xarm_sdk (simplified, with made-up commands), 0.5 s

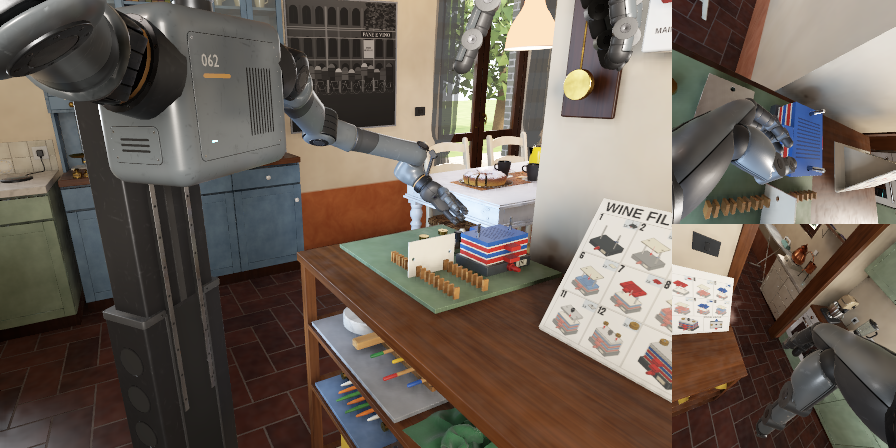R 554 -145 522, 0 0 -100, 100 0 0, 96, tips 17 -13 122, 29 106 123, 6 107 125, -18 107 121. L 367 665 148, 61 -76 -23, -50 -60 63, 14, tips 17 -32 123, 25 -62 125, 6 -62 125, -14 -62 121. Base. Camera 569 -581 499, -42 86 -30, 90 43 -3
right.set_servo_cartesian([554.0, -144.8, 521.5, -180.0, 0.0, 90.0])
right.set_gripper_position(850)
right.move_thumb(16.9, -12.7, 121.9)
right.move_index(29.1, 106.0, 123.5)
right.move_middle(5.6, 107.0, 124.6)
right.move_ring(-18.0, 106.8, 121.1)
left.set_servo_cartesian([366.7, 664.8, 148.1, 110.3, -47.8, 23.6])
left.set_gripper_position(120)
left.move_thumb(16.7, -31.8, 123.3)
left.move_index(24.8, -61.5, 124.6)
left.move_middle(5.6, -62.3, 125.0)
left.move_ring(-13.9, -61.8, 121.3)
base.move(0.0, 0.0, 0.0)

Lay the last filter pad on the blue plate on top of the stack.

right.set_servo_cartesian([553.9, -145.0, 521.5, -180.0, 0.0, 90.0])
left.set_servo_cartesian([353.0, 634.7, 154.4, 153.3, -59.3, -36.6])
left.set_gripper_position(122)
left.move_thumb(16.6, -32.0, 123.3)
left.move_index(24.8, -61.7, 125.1)
left.move_middle(5.6, -62.2, 125.0)
left.move_ring(-13.5, -62.4, 121.2)
